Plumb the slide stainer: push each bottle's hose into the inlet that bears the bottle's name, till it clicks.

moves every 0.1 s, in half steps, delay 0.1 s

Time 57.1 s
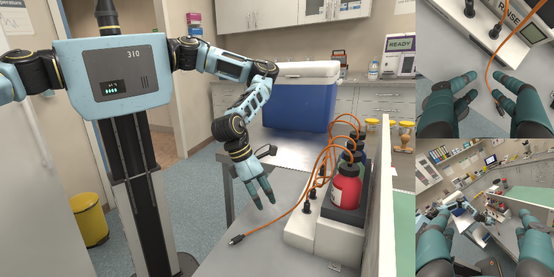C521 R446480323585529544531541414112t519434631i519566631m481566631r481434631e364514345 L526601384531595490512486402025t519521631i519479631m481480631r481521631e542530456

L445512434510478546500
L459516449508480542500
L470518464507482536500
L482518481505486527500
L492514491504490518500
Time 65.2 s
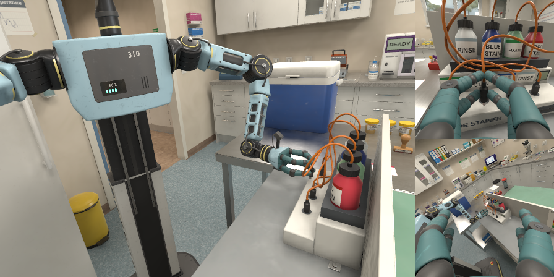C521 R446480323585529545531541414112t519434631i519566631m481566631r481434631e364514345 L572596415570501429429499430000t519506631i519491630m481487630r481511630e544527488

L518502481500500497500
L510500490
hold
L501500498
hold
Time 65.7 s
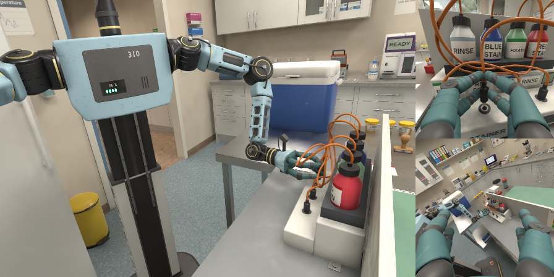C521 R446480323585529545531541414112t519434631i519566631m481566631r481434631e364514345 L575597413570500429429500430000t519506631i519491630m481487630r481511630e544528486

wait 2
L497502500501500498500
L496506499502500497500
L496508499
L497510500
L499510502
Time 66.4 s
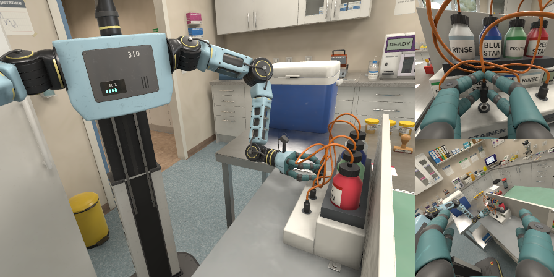C521 R446480323585529545531541414112t519434631i519566631m481566631r481434631e364514345 L575598412570500429429501430000t519506631i519491630m481487630r481511630e544529485

L499510502
L499510502
L499508502
hold
hold
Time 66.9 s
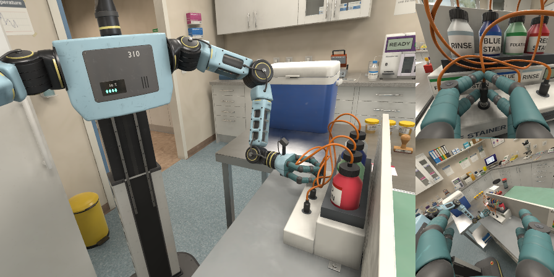C521 R446480323585529545531541414112t519434631i519566631m481566631r481434631e364514345 L575600412570500429429502430000t519506631i519491630m481487630r481511630e543531484

hold
hold
L499508502
L498514503
L496520502
L496526502
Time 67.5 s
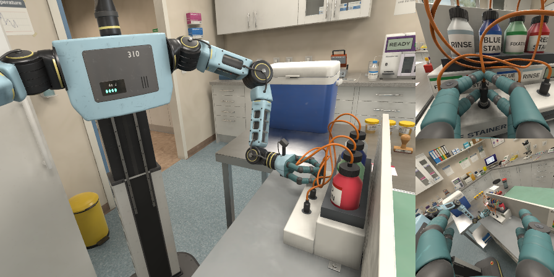C521 R446480323585529545531541414112t519434631i519566631m481566631r481434631e364514345 L575601412570499429429502430000t519506631i519491630m481487630r481511630e543532483

L499528502
L498530503r500452444
hold
hold
hold
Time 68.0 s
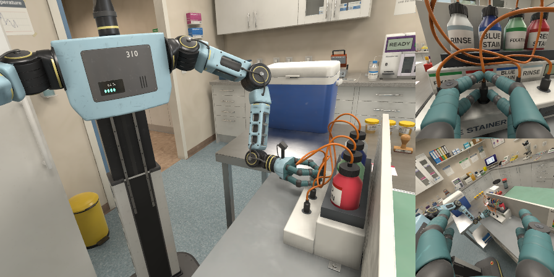C521 R445480323585528545531541414112t519434631i519566631m481566631r481434631e365514345 L574603413571498429429502429000t519506631i519491630m481486630r481510630e542534481

hold
hold
L499508502
L499500502
L499496502
L499492502
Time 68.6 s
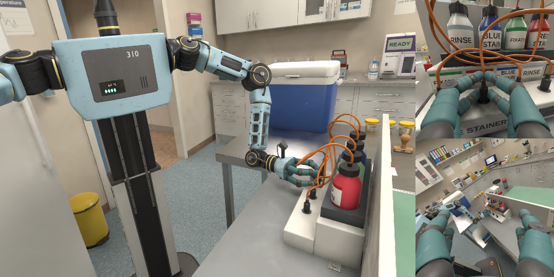C521 R446480323585529545531541414112t519434631i519566631m481566631r481434631e365514345 L574603413570499429429502430000t519506630i519491630m481487630r481510630e543533482

hold
hold
hold
hold
L497496500t500463468i500548448m500549452r500453451
L497498500t500479486i500532476m500534478r500468478
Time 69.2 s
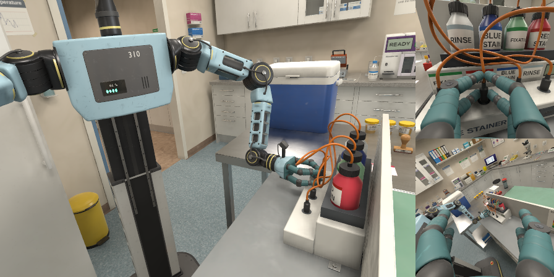C521 R446480323585529545531541414112t519434631i519566631m481566631r481434631e364514345 L575603413570500429429501430000t519506631i519491630m481487630r481511630e543532483

Lt500504498i500502497m500505497r500497497
Lt500514500i500488501m500493501r500510501
L493496505t500515500i500486501m500492501r500511501
L489492511i500484502m500492501r500511501
L477486523t500504501i500493501m500496501r500505501
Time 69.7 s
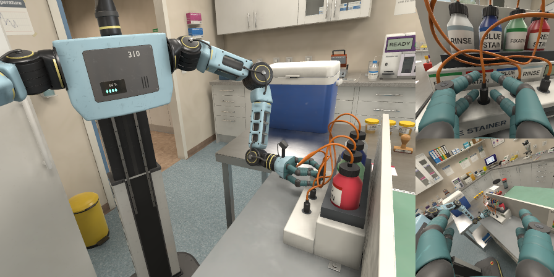C521 R446480323585529545531541414112t519434631i519566631m481566631r481434631e364514345 L574602413570500429429502430025t519521630i519480631m481480631r481520631e543532483

L466478534i500499501m500499501r500501501
L453468547502500501500i500502500m500501500
L443460557505500504500t500499500r500498500
L434452560510500510500
L431448555515502517500
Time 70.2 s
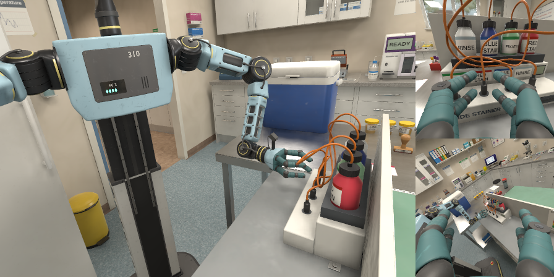C521 R446480323585529545531541414112t519434631i519566631m481566631r481434631e364514345 L565596422570504429429502430026t519521631i519479631m481479631r481521631e543526492

L433448546524502524500
L437452537529500528500
L445456528530500529500
L451462520526502528500
L460470515520502523500
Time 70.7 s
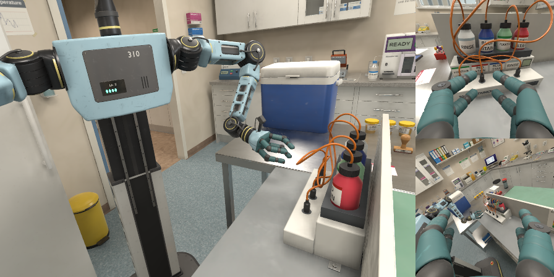C521 R446480323585529545531541414112t519434631i519566631m481566631r481434631e364514345 L554587429568530433429502429026t519521631i519479631m481479631r481521631e539511508

L471478510515502517500
hold
L492494504
hold
hold
